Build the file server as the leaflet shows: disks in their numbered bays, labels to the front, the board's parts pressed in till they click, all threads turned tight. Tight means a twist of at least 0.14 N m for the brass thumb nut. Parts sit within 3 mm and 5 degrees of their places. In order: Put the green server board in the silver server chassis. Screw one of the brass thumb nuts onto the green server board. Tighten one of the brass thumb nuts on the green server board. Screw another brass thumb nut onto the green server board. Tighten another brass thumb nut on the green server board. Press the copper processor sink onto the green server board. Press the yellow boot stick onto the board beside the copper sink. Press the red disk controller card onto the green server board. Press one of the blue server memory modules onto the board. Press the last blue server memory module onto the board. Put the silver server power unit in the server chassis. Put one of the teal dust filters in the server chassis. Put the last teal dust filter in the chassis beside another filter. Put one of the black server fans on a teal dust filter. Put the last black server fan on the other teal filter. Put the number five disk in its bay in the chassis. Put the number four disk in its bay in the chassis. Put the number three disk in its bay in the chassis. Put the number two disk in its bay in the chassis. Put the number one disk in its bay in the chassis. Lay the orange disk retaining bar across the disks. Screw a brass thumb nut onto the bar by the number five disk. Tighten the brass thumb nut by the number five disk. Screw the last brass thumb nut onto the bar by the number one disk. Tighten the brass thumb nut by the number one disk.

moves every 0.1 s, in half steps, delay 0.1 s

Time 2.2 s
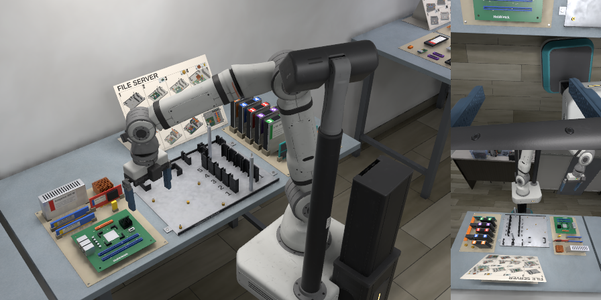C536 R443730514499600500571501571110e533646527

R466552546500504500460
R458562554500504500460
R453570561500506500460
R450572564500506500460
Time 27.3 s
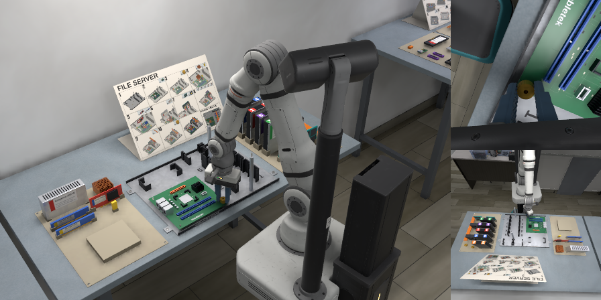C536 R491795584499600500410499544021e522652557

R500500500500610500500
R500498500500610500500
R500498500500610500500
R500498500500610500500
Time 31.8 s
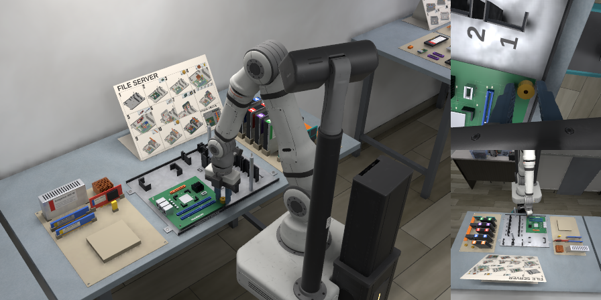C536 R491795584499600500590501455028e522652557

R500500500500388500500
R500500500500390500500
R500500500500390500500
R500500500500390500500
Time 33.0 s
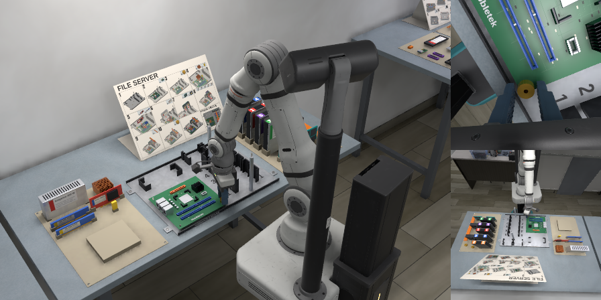C536 R491795584499600500459499591028e522652557

R500500500500390500500
R500500500500388500500
R500500500500388500500
R500500500500390500500
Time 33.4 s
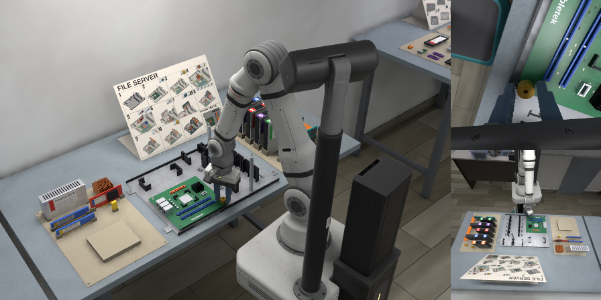C536 R491795584500600500405500532028e522652557

R500500500499390502500
R500498500499406502489
R502498501500482500500
R500500500500562500500
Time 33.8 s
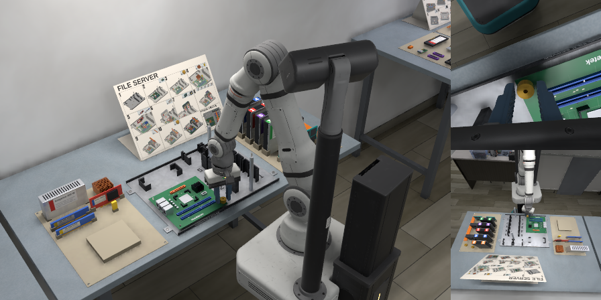C536 R491795584499600500410499457028e522652557

R500500500500602500500
R500500500500610500500
R500500500500610500500
R500500500500610500500
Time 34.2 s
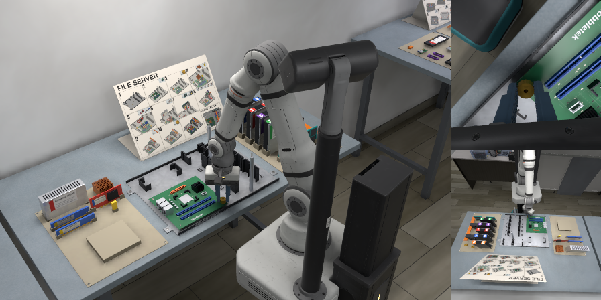C536 R491795584499600500401499516020e522652557

R500500500500610500500
R500500500501610498500
R500500500501610498500
R500500500500610500500
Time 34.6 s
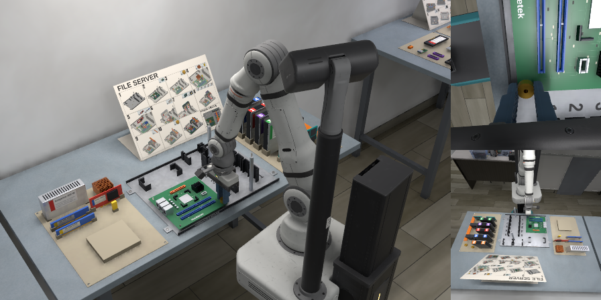C536 R491795584499600501444499583020e522652556

R500500500500610500500
R500500500500612500500
R500500500500612500500
R500500500500610500500
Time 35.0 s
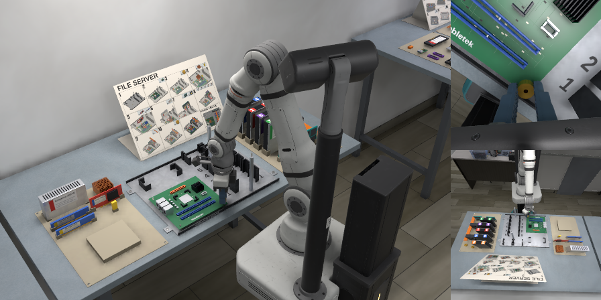C536 R491795584500600501522500598020e522652557

R500500500500610500500
R500500500500610500500
R500500500500610500500
R500500500500610500500
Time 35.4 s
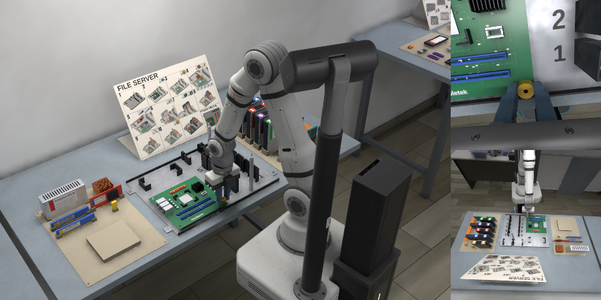C536 R491795584500600500586500551020e522652557

R500500500500610500500
R500500500500610500500
R500500500500610500500
R500500500500610500500
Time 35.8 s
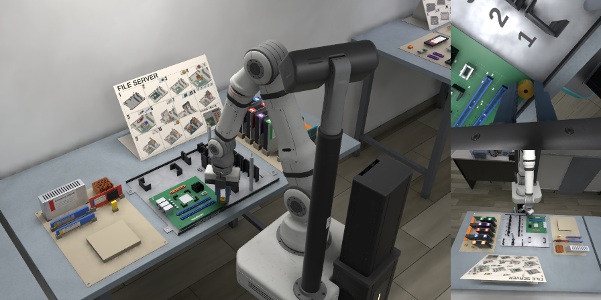C536 R491795584499600500596501472020e522652557

R500500500500610500500
R500498500500612500500
R500498500500612500500
R500498500500610500500
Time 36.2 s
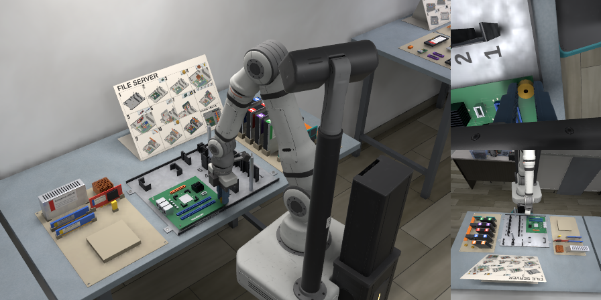C536 R491795584499600501545501411020e522652557

R500498500500610500500
R500498500500602500500
R500498500500564500500
R500498500500524500500
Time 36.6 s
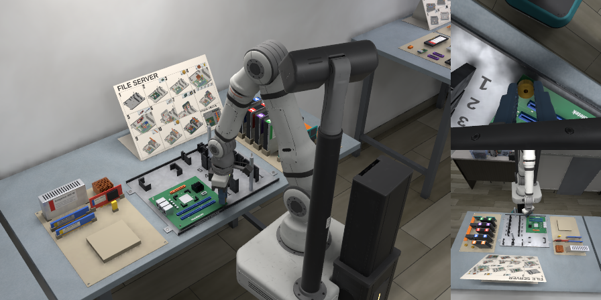C536 R491795584499600501467500406020e522652557

hold
hold
R500498500500454500508
R500498500500408500500
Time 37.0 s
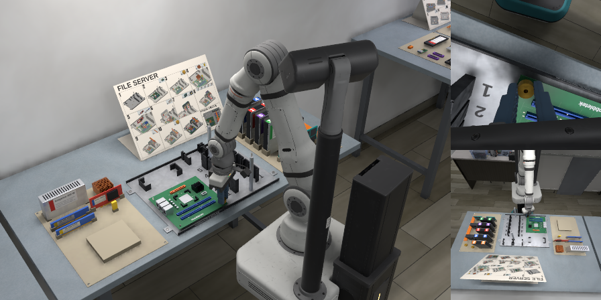C536 R491795584499600501457500410020e522652557

R500498500500390500500
R500500500500388500500
R500500500500388500500
R500500500500388500500
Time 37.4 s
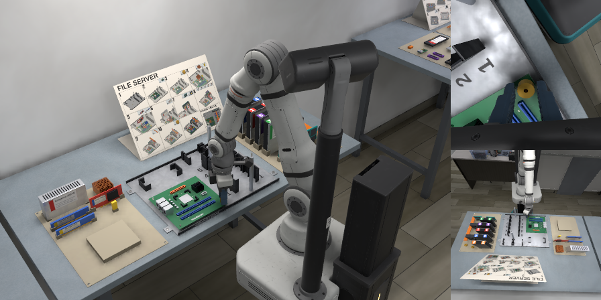C536 R491795584499600501530501405028e522652556

R500500500500390500500
R500500500500390500500
R500500500500388500500
R500500500500388500500
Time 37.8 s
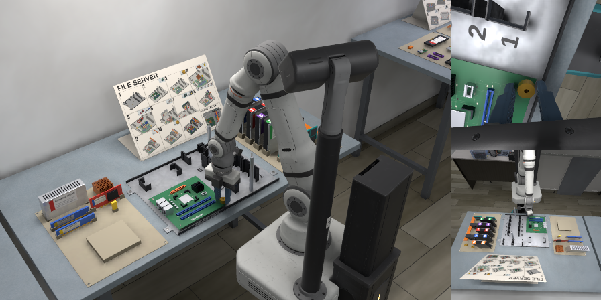C536 R491795584499600501590501457028e522652557

R502500501500388500500
R500500500500388500500
R501498498500390500500
R501498498500390500500
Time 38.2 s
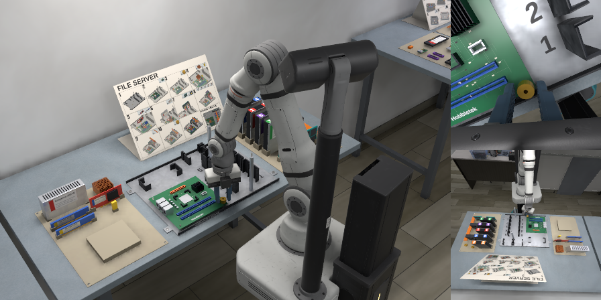C536 R491795584499600500593501538028e522652557

R500500500500388500500
R499500502500388500500
R500500500500388500500
R500500500500388500500
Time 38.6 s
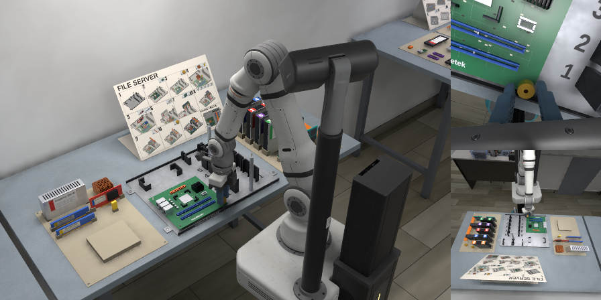C536 R491795584499600500535500594028e522652557

R500500500500388500500
R500500500500396500500
R500500500502436501500
R500500500502476501500
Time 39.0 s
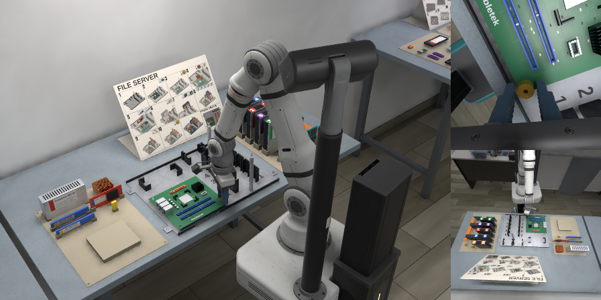C536 R491795584500600500456500590028e522652557

R500498500500496500500
hold
hold
R500500500500538500472
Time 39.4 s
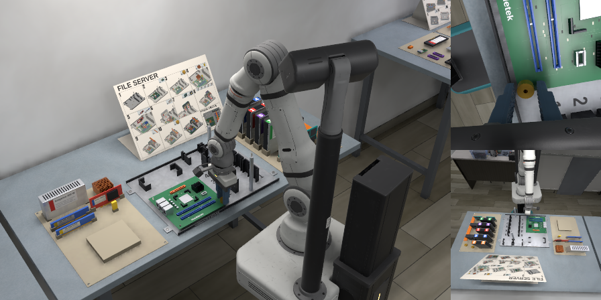C536 R491795584500600501447499585028e522652556

R500500500500576500500
R500500500500590500500
R500500500500590500500
R500500500500588500500
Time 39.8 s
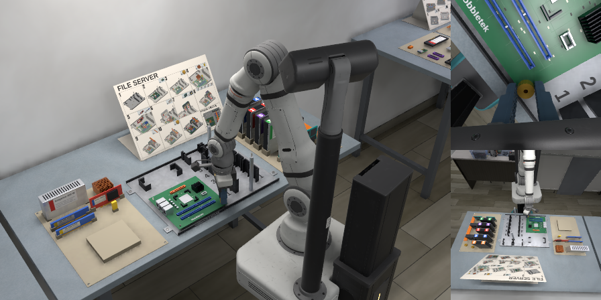C536 R491795584500600501488499599022e522652556

R500500500500588500500
R500500500500590500500
R500500500500590500500
R500500500500590500500
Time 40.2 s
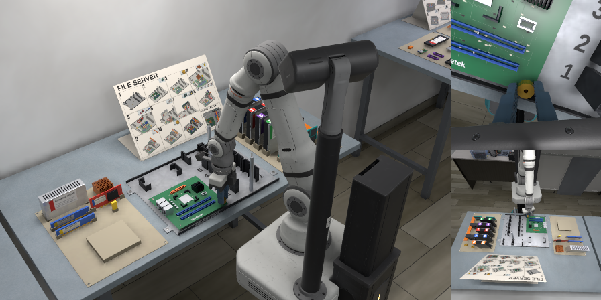C536 R491795584500600500552500586021e522652557

R500500500500588500500
R500500500500580500500
R500500500500572500500
R500500500500568500500
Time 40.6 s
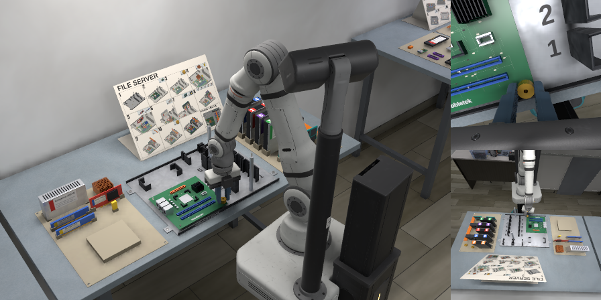C536 R491795584499600500593500538021e522652557

R500500500500566500500
R500500500500566500500
R500500500500566500500
R500500500500566500500
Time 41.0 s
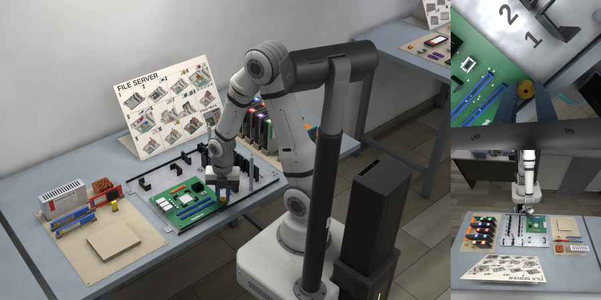C536 R491795584499600500599501489021e522652557

R500500500500566500500
R500500500500566500500
R500500500500566500500
R500500500500566500500
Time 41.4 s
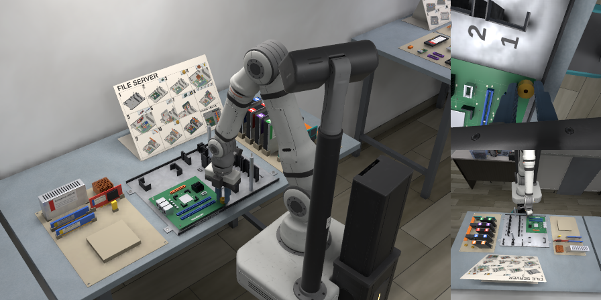C536 R491795584499600501582501443021e522652557

R500500500500566500500
R500500500500566500500
R500500500500566500500
R500500500500566500500
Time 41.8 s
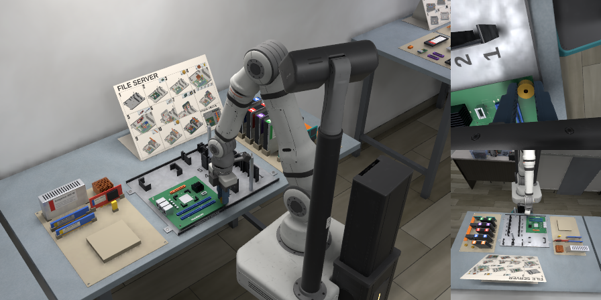C536 R491795584499600501546501411021e522652557

R500500500500490500500
R500500500500462500500
hold
hold
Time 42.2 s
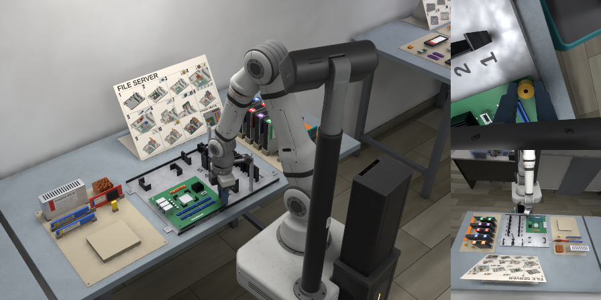C536 R491795584499600501538501408020e522652557

hold
R500500500500508500500
R500500500500516500500
hold
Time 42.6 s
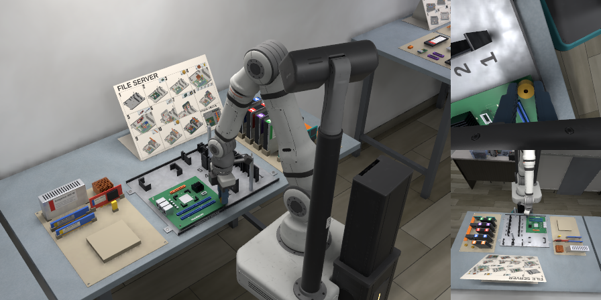C536 R491795584499600501536501407020e522652557

R500500500500506500500
hold
hold
hold
R500500500500512500500
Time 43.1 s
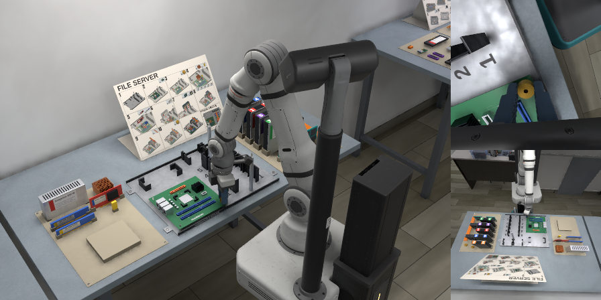C536 R491795584499600501533501405020e522652557

R500500500500520500500
R500500500500516500500
hold
hold
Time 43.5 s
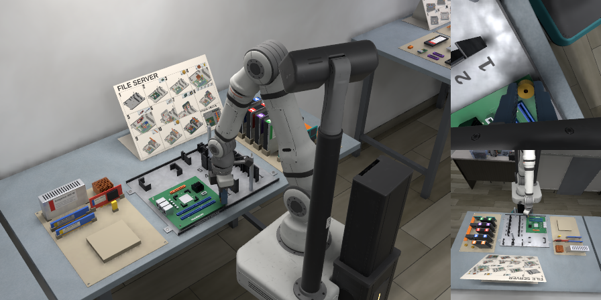C536 R491795584499600501524501403020e522652557

hold
hold
R500500500500510500500
R500500500500520500500
hold
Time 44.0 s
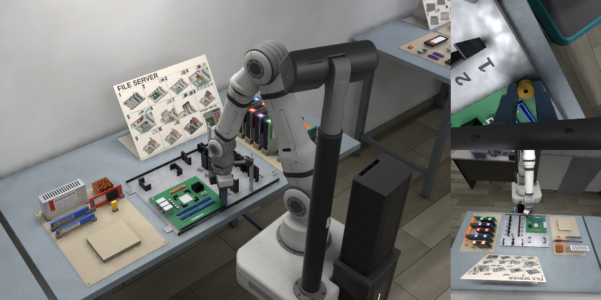C536 R491795584499600501521501402020e522652557

R500500500500506500500
hold
hold
hold
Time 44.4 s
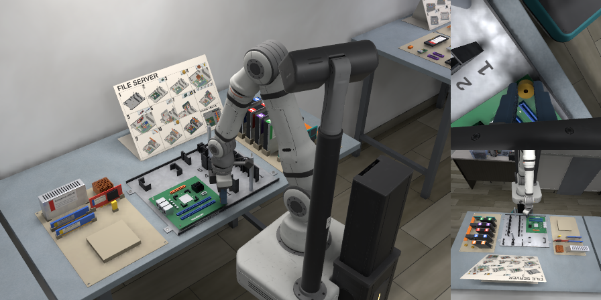C536 R491795584499600501514501401020e522652557

hold
hold
R500502500
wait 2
R500502500500532500500
R500502500500560500500
R500502500500546500500
R500502500500520500500
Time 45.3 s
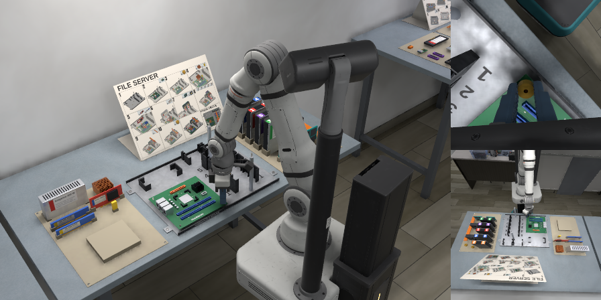C536 R491795584499600501493501400019e522652557

hold
hold
R500502500500504500510
R500502500500504500509
hold
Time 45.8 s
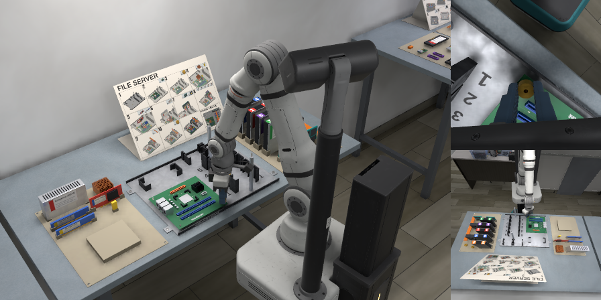C536 R491795584499600501486501401019e522652557

hold
R502496501
R503476503
R505456510500496500500
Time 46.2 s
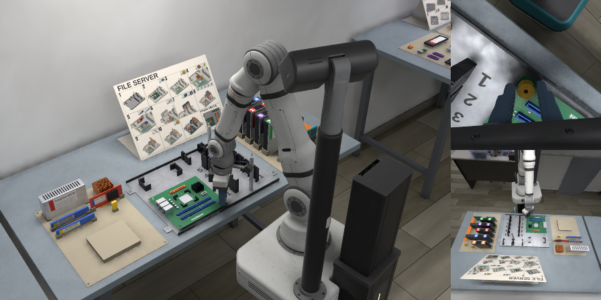C536 R491795584499600501484501401028e522652557

R516442536500480500500
R528442564500464500500
R538450584500450500500
R540458591500442500506
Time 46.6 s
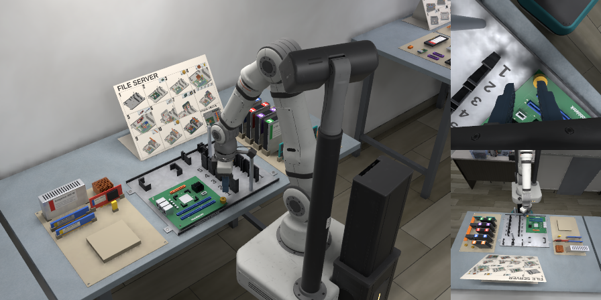C536 R495784591499600501498501400028e532648552

R542464593500440500500
R543466596500440500500
R545466596501440498500
R545466596503440499500
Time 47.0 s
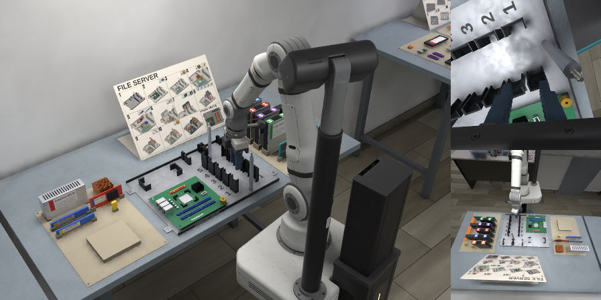C536 R504775611499600500540501408034e537648556

R545468596503440499500
R545468596501442498500
R542466598500442500500
R543466596500442500500
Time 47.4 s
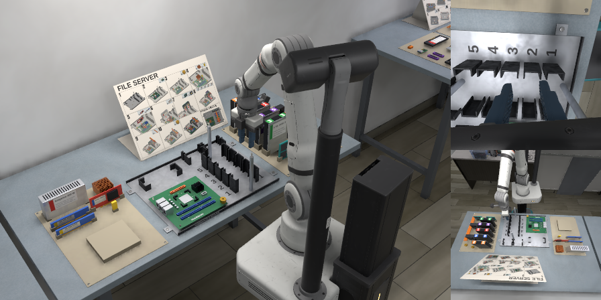C536 R514768632500600500575501434034e540650564

R544468592503444499500
R540474591503446499500
R540486591500444500500
R542496593500442500500
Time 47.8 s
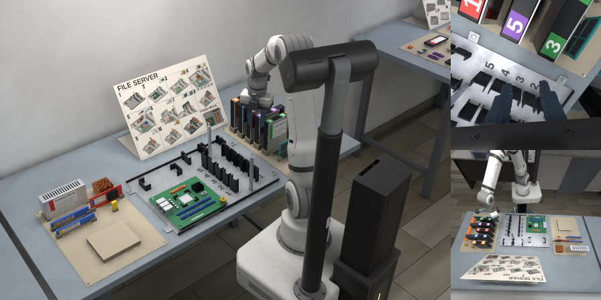C536 R524761652500600501596500471034e542654574

R545500596502442501500
R544500598503440499500
R546500599501440498500
R544500600500438500500
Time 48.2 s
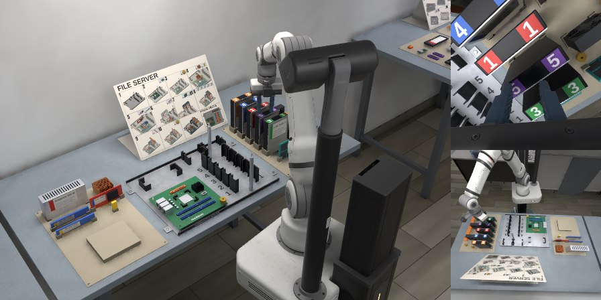C536 R534761672500600501599500514034e545663588

R544502598502438501500
R546506599502440501500
R542526593502444501500
R538548586502448501500
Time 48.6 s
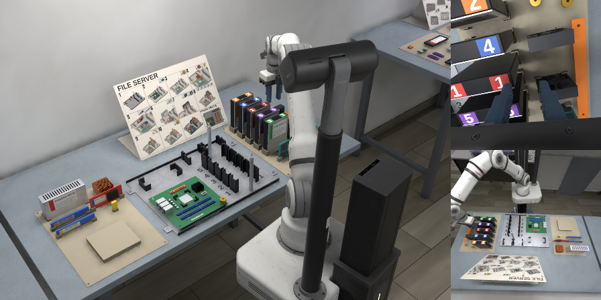C536 R544761694500600500583500556034e548676604

R537560581503450499500
R536558579503452499500
R529550566500460500500
R522538549500470500500
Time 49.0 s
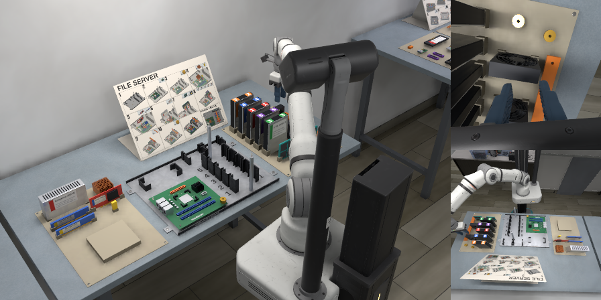C536 R552772711500600500556500583034e552698619

R513522531503480499500
R507512517503490499500
R504504508502496501500
hold
